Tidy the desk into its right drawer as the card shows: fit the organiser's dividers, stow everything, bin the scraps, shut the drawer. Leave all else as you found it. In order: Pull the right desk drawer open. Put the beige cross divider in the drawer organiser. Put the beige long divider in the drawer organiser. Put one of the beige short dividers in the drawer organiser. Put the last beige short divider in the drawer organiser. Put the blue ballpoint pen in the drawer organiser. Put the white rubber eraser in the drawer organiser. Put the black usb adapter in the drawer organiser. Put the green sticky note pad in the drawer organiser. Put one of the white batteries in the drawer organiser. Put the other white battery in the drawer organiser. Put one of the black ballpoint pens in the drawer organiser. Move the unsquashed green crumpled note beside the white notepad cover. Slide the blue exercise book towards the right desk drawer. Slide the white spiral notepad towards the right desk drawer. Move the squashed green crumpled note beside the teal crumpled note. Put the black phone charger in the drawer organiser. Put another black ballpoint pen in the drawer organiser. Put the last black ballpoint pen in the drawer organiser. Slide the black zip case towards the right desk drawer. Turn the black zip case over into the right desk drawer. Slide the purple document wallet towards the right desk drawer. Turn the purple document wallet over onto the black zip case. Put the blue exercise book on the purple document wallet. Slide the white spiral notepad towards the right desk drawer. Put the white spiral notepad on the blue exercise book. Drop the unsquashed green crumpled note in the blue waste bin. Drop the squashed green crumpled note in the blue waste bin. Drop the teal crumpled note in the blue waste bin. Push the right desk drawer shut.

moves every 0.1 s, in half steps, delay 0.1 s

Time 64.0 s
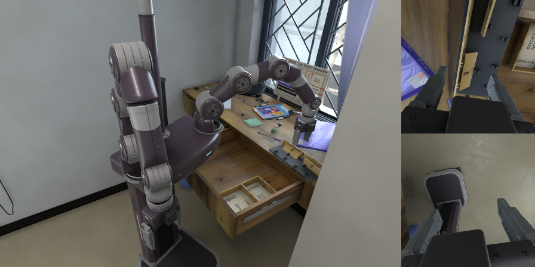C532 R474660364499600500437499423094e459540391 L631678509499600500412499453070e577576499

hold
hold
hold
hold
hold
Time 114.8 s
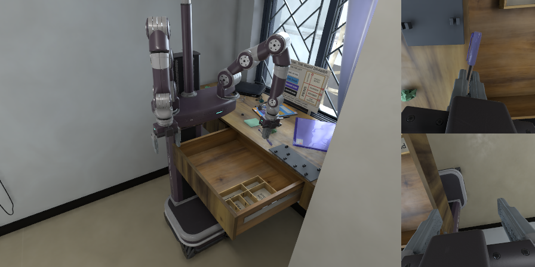C532 R465660472500600500414500450094e462540501 L591687531494600506402495480008e588560533

L406500407494576501500
L407498403494572501500
L412498400494564501500
L415498395494558501500
L418500393494552501500
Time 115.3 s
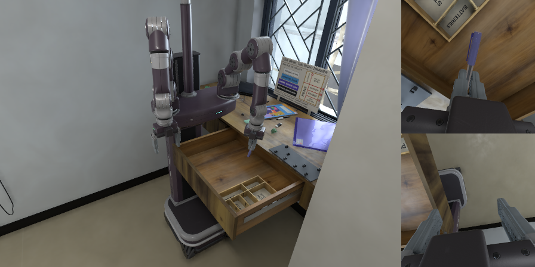C532 R465660473500600500414500450094e462540501 L567687505499600505411496545008e563561514

L418500391494548501500
L418502391493548503500
L423510396493546503500
L439536416494536501500
L460564444496526501500
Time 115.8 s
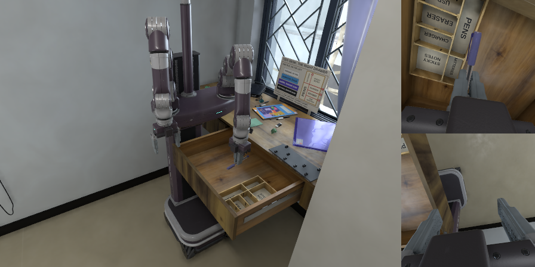C532 R465660472500600500414500450094e462540501 L546688477501600502440499580008e544568505

L482582471
L496588491496504501500
L502590500
L502588502
L502590502
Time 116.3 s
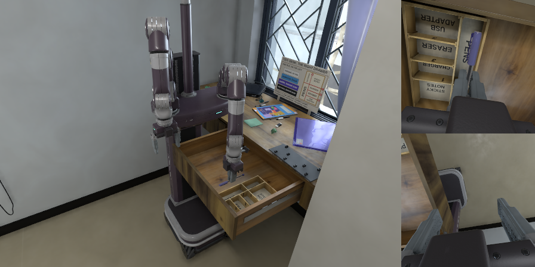C532 R465660472500600500414500450094e462540502 L540708469500600501450500586008e540587496

L503582503
L503552503
L503518503
hold
L502498502
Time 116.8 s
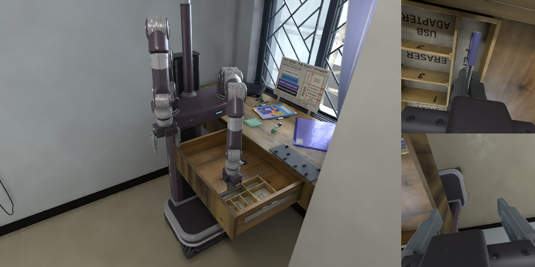C532 R465660472500600500414500450094e462540502 L540725469500600500450500586008e540602493

L500502502
L500516502
L500532502
L500542502
L500540500
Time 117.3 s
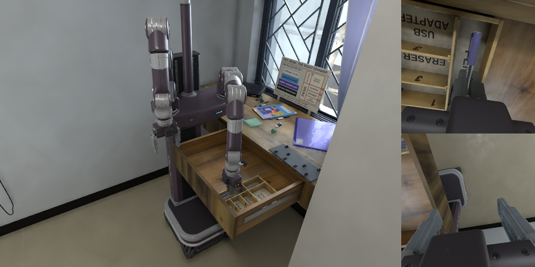C532 R465660472500600500414500450094e462540501 L540729469501600500449500586008e540606492

L500534502
L502528502
L502516502
hold
hold
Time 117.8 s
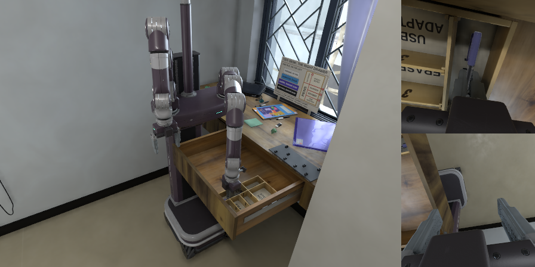C532 R465660472500600500414500450094e462540501 L540737469500600500449500586008e540614492

hold
L502502502500500500510
L502502502500500500506
hold
L500498502
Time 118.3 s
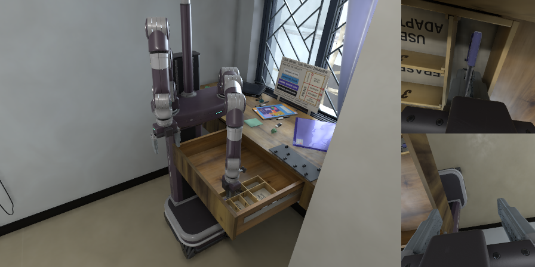C532 R465660472500600500414500450094e462540501 L540737469500600500449500586014e540614492

L500476502
L500440502
L500412502
L500404502
L502402502
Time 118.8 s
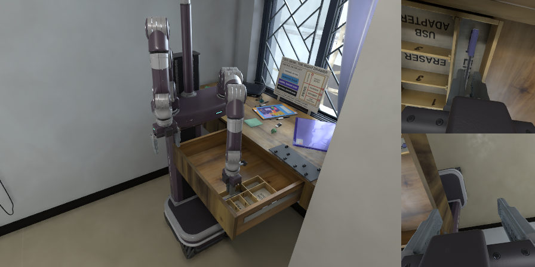C532 R465660472500600500414500450094e462540501 L540724469500600499449501586014e540604492

L502398502
L502396502
L501396504
L513398515502494500500
L535410537502486500500
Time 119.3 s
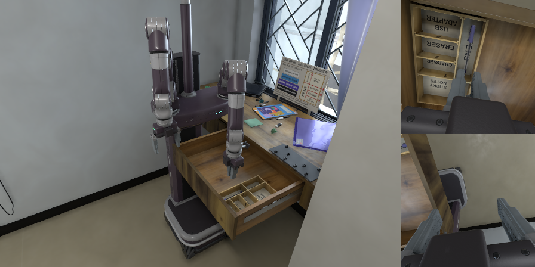C532 R465660472500600500414500450094e462540501 L540697469500600499449501586014e540580499

L562436561502478500500
L585468585502470500500
L599488598502464500540
L604496604502462500540
L604496604502462498540
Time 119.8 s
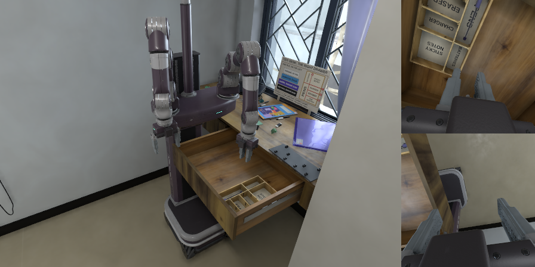C532 R465660472500600500414500450094e462540501 L560686487500600499429500571041e553564510

L604496602502458498540
L606496602500456498500
L607496598500452498500
L605496598502450498500
L602496599502450500500
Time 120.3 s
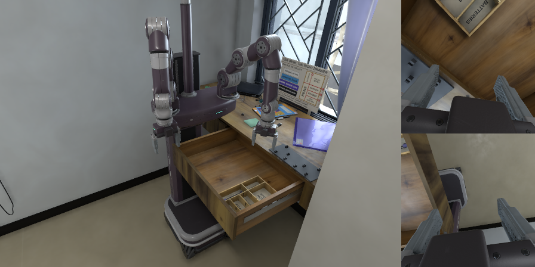C532 R465660473500600500414500450094e462540501 L588686513500600499407500538094e576561523

L592496607502448500500
Re500500502 L580496619500448498500e570496588
L567496628500448498500
L558498632502450498500
L553498637502450498500
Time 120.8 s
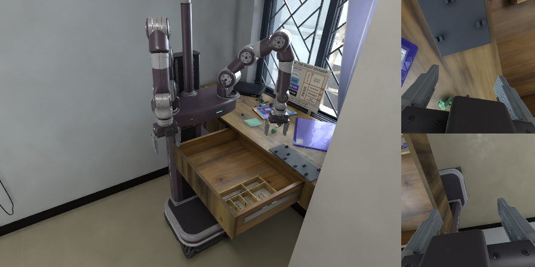C532 R465660473500600500414500450094e462540501 L610685543499600499400499493094e595559546

L549498636502452498500
L545496635502454498500
L540498638502456498500
L538498638502456498500
L538496638504456501500
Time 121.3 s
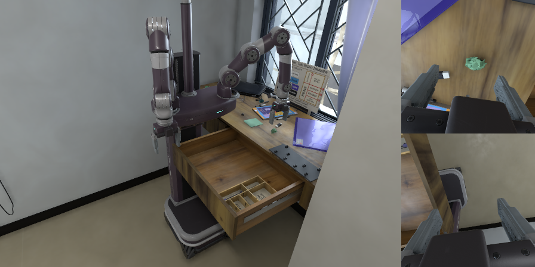C532 R465660473500600500414500450094e462540501 L622685578500600498412499452094e602560574

L528496609504466501500
L514498556504482499500
hold
hold
hold
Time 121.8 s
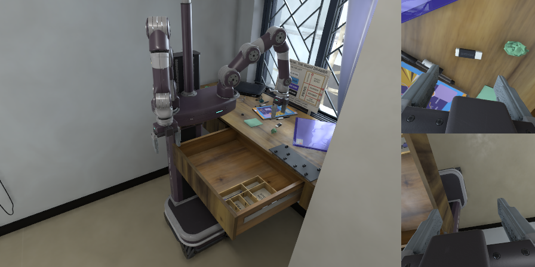C532 R465660473500600500414500450094e462540502 L627684596500600500423500436094e602563589

hold
L510526492500496500484
L520552482500494500500
L516558485500494500500
L506552493
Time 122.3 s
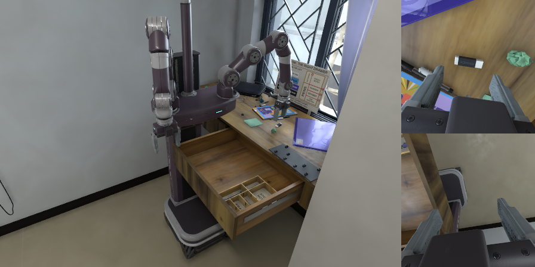C532 R465660473500600500414500450094e462540502 L630691594500600500425500434078e605567588

L498546498
L496542499
L498530500
L498514500
L498504500
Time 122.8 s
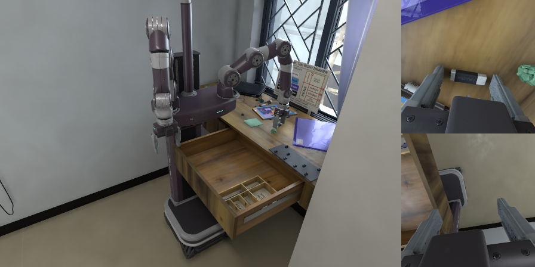C532 R465660473500600500414500450094e462540502 L631702594499600500426500433078e611578589

hold
hold
hold
L500498500500500500460
L500498500500500500460
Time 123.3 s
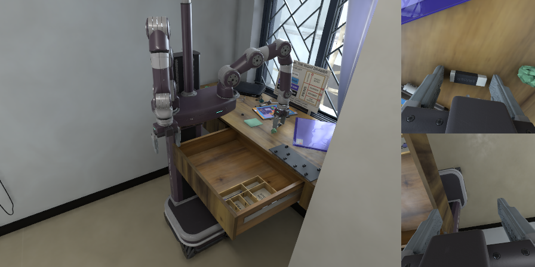C532 R465660473500600500414500450094e462540502 L630703593500600500426500433075e611579589

L498498500500500500460
L498498500500500498490
L498498500500500498490
L498498500500500500490
hold
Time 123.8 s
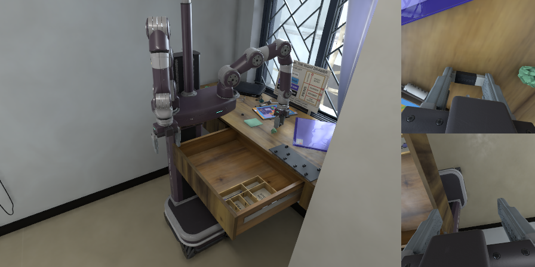C532 R465660473500600500414500450094e462540502 L631703594500600500426500433052e611579589

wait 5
L496496499
hold
hold
hold
L498460500
